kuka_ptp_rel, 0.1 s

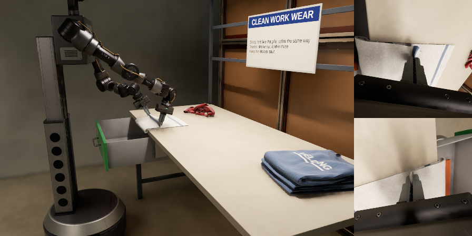R joints 47 -9 -11 19 -30 -85 -59, 547 -112 855, -32 -6 -95, -93 -20 32, 3. L joints 13 15 -54 95 28 -76 126, 483 134 871, 47 8 -88, 87 14 48, 3. Torso joints 945. Base. Camera 378 -1897 1340, 15 96 -24, 99 -16 -1

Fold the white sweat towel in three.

R: PTP_REL {A1 0.05, A2 0.02, A3 0.18, A4 -0.06, A5 -0.10, A6 -0.01, A7 -0.04}
R: GRIP(39.8)
L: GRIP(43.2)
